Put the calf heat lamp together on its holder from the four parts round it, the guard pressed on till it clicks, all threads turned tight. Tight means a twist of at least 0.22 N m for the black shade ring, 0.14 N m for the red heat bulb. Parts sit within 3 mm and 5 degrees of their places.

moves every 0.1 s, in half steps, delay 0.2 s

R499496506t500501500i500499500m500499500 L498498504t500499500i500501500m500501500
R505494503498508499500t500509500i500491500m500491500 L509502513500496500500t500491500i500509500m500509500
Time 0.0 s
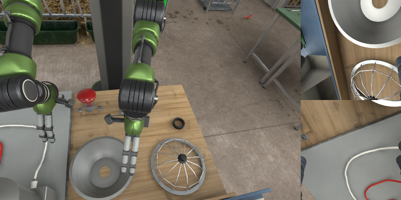C551 R437634328500600500492500400126t500425646i512574647m488574647e419550391 L500634302496588452507548588126t500575645i512426647m488426647e508573400

R514494498495520497500t500512500i500488500m500488500 L522508527502488501500t500488500i500512500m500512500
R526494493493544492500t500511499i500489499m500489499 L542516546506466501500t500489500i500511500m500511500
R532498489495570488500t500510499i500490499m500490499 L557522560511440501500t500489500i500511500m500511500
R535504484502594483500t500511500i500489500m500489500 L568526570517416502500t500489500i500511500m500511500
R534508481508608479500t500512500i500488500m500488500 L573530573520400505500t500489500i500511500m500511500
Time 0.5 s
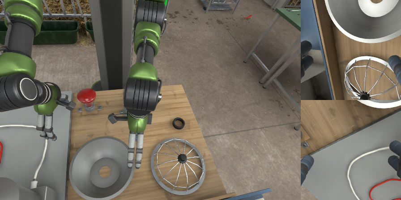C551 R440634327502600498478498402105t500438646i512560647m488560647e419552392 L504636306501589454498546589106t500562646i512439647m488439647e509575402

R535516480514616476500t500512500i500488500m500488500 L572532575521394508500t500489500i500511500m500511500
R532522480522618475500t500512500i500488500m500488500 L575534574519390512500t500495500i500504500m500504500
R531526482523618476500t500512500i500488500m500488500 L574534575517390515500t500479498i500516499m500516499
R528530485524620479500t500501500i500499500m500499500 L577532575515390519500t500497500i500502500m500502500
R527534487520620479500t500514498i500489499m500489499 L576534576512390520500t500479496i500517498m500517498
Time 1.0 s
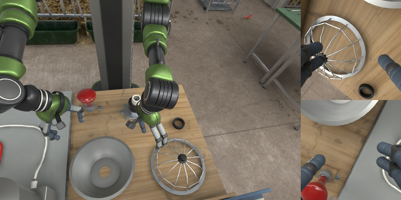C551 R448638321516599500414514451066t500458646i512541647m488541647e413557395 L521643322523595477432532566071t500544646i512456647m488456647e516581410

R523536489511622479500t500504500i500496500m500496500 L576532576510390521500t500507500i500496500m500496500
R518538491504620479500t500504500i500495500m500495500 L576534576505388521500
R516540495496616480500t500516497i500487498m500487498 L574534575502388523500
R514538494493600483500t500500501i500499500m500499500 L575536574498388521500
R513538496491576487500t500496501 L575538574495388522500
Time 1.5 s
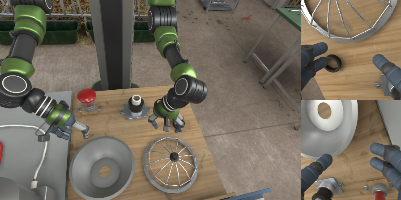C551 R453644318526596493407527524052t500465645i512534646m488534646e411572408 L535650336518598498402518507067t500542645i512458647m488458647e522586419

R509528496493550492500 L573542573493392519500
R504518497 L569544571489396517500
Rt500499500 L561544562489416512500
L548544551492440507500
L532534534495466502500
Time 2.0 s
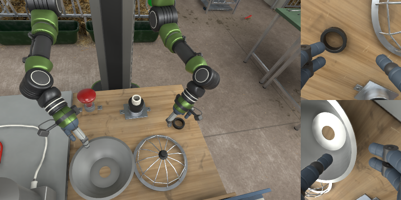C551 R455651317527594479428534560051t500465646i512533646m488533646e412583422 L550658350502600502423503436072t500545645i512456647m488456647e525593436

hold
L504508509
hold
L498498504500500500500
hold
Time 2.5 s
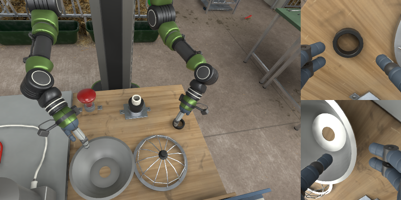C551 R455651317527594478428534560051t500465646i512533646m488533646e412583422 L555664355500600500438500421072t500545645i512456647m488456647e524595444

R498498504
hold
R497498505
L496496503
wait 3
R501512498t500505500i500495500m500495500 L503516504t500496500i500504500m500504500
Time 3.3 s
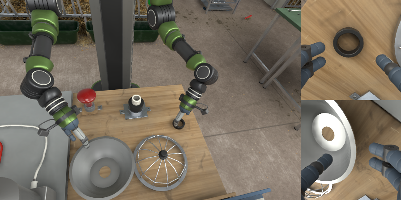C551 R455651317527594478428534560051t500465646i512533646m488533646e412583423 L555663356500600500438500421072t500545645i512456647m488456647e524595444

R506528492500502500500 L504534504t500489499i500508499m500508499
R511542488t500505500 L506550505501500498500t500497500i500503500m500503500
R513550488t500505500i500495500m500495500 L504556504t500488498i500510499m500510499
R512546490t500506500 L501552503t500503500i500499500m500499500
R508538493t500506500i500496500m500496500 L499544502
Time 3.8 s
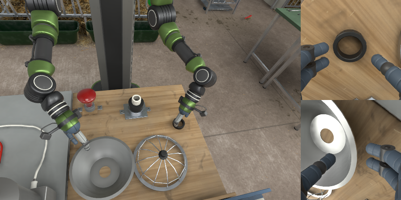C551 R456656315526594478428534561040t500471646i512528646m488528646e413580418 L556670356500600500438500421058t500537645i512462646m488462646e525595443

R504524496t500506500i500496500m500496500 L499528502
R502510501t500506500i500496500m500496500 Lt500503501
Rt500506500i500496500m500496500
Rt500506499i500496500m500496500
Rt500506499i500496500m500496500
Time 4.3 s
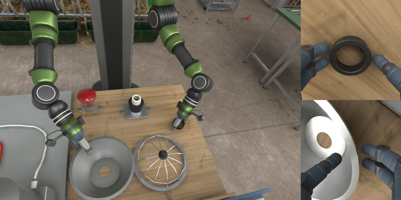C551 R458662314526594478428534561026t500479646i512523646m488523646e415576413 L556676356500600500438501421063t500541645i512461646m488461646e525594441

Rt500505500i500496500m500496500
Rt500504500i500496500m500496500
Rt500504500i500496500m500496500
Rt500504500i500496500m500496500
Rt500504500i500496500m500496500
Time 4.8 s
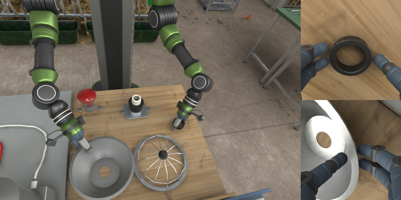C551 R458662314526594478428534561013t500487645i512517646m488517646e415576413 L556676356500600500438500421064t500542646i512461646m488461646e525594441

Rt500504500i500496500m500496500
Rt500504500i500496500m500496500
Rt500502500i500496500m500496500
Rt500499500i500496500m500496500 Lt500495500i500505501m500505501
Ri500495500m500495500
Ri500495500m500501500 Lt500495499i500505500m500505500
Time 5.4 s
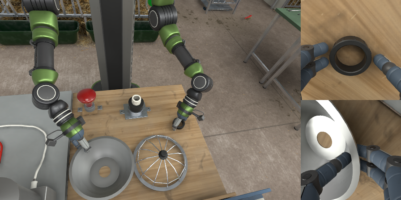C551 R458662314526594478428534561001t500493645i512510646m488510647e415576413 L556676356500600500438500421063t500541646i512461646m488461646e525594441

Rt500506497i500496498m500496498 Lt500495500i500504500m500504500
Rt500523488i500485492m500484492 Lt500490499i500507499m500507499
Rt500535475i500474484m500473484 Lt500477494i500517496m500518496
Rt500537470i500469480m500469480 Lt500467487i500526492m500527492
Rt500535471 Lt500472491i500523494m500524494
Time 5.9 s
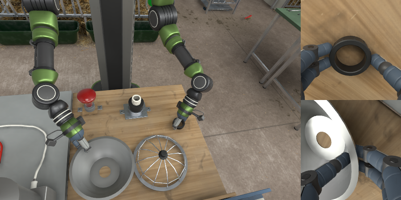C551 R458662314526594478428534561000t500493644i512507646m488508646e415576413 L556676356500600500438500421051t500535646i512467647m488466647e525594441

Rt500535472i500469480 L498488504t500479494i500518496m500519496
R498496504500500500500 L498466504t500484496i500515497m500516497
L495444502t500486497i500513497m500514497
L489424499t500487497
L472408493
